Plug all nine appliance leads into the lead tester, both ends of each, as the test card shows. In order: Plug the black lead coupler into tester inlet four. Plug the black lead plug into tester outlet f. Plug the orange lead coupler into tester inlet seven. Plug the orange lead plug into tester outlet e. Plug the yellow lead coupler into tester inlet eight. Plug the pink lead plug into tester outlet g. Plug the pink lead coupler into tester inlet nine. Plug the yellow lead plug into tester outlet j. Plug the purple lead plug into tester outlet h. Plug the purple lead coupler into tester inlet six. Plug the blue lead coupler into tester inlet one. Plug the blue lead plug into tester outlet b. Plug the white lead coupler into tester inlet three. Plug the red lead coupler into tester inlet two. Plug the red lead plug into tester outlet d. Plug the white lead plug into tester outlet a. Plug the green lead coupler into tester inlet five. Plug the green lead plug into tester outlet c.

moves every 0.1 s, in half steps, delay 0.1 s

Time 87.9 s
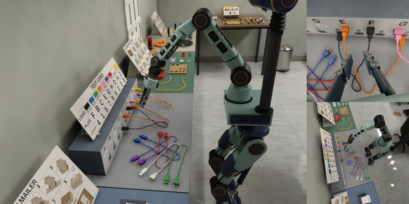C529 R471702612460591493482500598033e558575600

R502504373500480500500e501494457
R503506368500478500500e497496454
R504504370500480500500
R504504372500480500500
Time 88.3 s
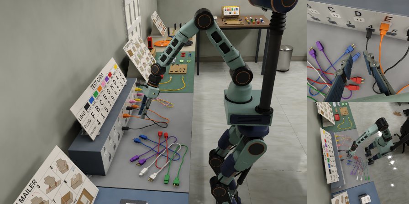C529 R472703583461591487467500594033e558574590

R503504368498480501500
R503504368498480501500
R502508371500480500500
R502514371500480500500
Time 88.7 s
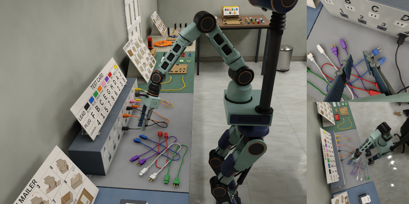C529 R473704554464591481453500588033e557575578

R504528376498482501500
R504558400498488501500
R501578425498492501500
R500574461
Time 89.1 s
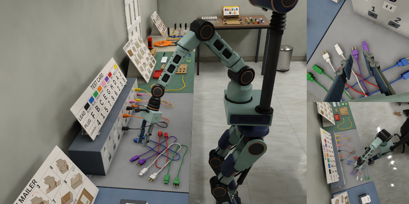C529 R474714530466591477443500582033e552581566

R500554489498498501500
R501528502
hold
R501500502500500500500
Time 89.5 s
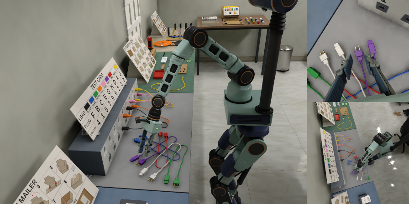C529 R474724527466591476442500581033e544589564

hold
hold
R493524498500498500503
R487550494498498501503
R489558494
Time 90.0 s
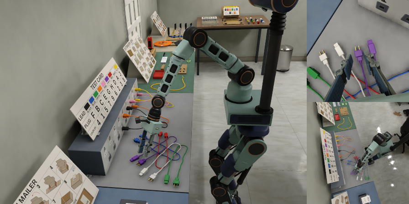C529 R473726527467591476441500581035e543590565

R495550498
R497528499
hold
hold
